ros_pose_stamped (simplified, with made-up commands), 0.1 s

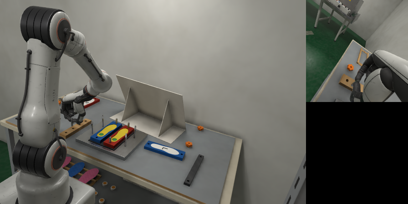R 440 231 98, 1 7 -100, 6 100 7, 0, tips 24 53 154, 26 77 156, 9 62 94, -14 58 84, -30 58 76. Base. Camera -344 -496 683, 85 34 -39, 42 -90 11
pose: {position: {x: 0.4399, y: 0.2313, z: 0.0980}, orientation: {x: 0.030, y: 0.999, z: 0.037, w: 0.006}}
gripper: {position: 0.0000}
thumb: {thumb_x: 0.0244, thumb_y: 0.0529, thumb_z: 0.1538}
index: {index_x: 0.0262, index_y: 0.0773, index_z: 0.1560}
middle: {middle_x: 0.0092, middle_y: 0.0618, middle_z: 0.0938}
ring: {ring_x: -0.0139, ring_y: 0.0578, ring_z: 0.0836}
little: {little_x: -0.0302, little_y: 0.0580, little_z: 0.0756}
base: {forward: 0.0000, left: 0.0000, turn_left: 0.000}

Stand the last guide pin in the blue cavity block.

pose: {position: {x: 0.4459, y: 0.1816, z: 0.1007}, orientation: {x: 0.066, y: 0.997, z: 0.034, w: 0.003}}
gripper: {position: 0.0002}
thumb: {thumb_x: 0.0277, thumb_y: 0.0743, thumb_z: 0.1428}
index: {index_x: 0.0305, index_y: 0.0580, index_z: 0.1444}
middle: {middle_x: 0.0092, middle_y: 0.0618, middle_z: 0.0905}
ring: {ring_x: -0.0146, ring_y: 0.0588, ring_z: 0.0802}
little: {little_x: -0.0301, little_y: 0.0588, little_z: 0.0731}
base: {forward: -0.0001, left: 0.0000, turn_left: 0.000}
